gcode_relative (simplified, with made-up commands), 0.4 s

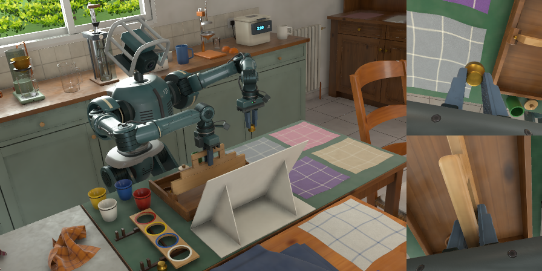R 446 -30 137, 0 0 -100, 98 -22 0, 12. L 450 238 199, 0 0 -100, -24 -97 0, 22. Base. Camera 1496 -1046 901, -66 63 -41, 71 69 -9

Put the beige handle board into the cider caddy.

T1 G91 G1 X-0.1 Y0.1 Z-2.3 A0.0 B0.0 C0.0 S0.9
T2 G91 G1 X0.0 Y0.0 Z0.0 A0.0 B0.0 C0.0 S0.5
